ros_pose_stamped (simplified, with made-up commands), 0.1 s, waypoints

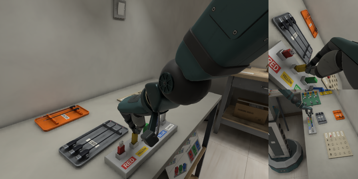R -95 -497 80, -35 -15 -93, 10 -99 12, 0, tips 14 38 125, 17 48 124, 7 44 69. Base. Camera 167 -253 328, -67 -65 -35, -71 71 5
pose: {position: {x: -0.0952, y: -0.4971, z: 0.0804}, orientation: {x: 0.981, y: 0.037, z: -0.179, w: 0.068}}
gripper: {position: 0.0000}
thumb: {thumb_x: 0.0143, thumb_y: 0.0382, thumb_z: 0.1249}
index: {index_x: 0.0172, index_y: 0.0480, index_z: 0.1245}
middle: {middle_x: 0.0066, middle_y: 0.0439, middle_z: 0.0690}
base: {forward: 0.0000, left: 0.0000, turn_left: 0.000}

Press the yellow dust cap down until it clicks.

pose: {position: {x: -0.0951, y: -0.4970, z: 0.0838}, orientation: {x: 0.981, y: 0.036, z: -0.179, w: 0.063}}
thumb: {thumb_x: 0.0153, thumb_y: 0.0442, thumb_z: 0.1239}
index: {index_x: 0.0172, index_y: 0.0490, index_z: 0.1245}
middle: {middle_x: 0.0066, middle_y: 0.0439, middle_z: 0.0700}
